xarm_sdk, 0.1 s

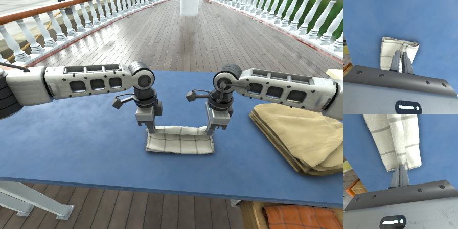R 450 -118 859, -4 5 -100, 100 0 -4, 1. L 456 86 858, -4 -5 -100, 100 0 -4, 8. Base. Head 2 45. Camera 121 3 1269, 71 3 -71, 4 -100 0
right.set_servo_cartesian([450.2, -117.9, 859.1, -177.9, -2.9, 89.8])
right.set_gripper_position(11)
left.set_servo_cartesian([455.7, 85.8, 858.5, -177.8, 3.1, 89.8])
left.set_gripper_position(62)
base.move(0.0, 0.0, 0.0)
head.move(2.1, 45.1)

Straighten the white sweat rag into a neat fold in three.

right.set_servo_cartesian([434.3, -117.8, 843.1, -177.4, -2.9, 89.7])
right.set_gripper_position(0)
left.set_servo_cartesian([441.2, 85.7, 842.8, -177.0, 3.1, 89.9])
left.set_gripper_position(61)
base.move(0.0, -0.1, 0.0)
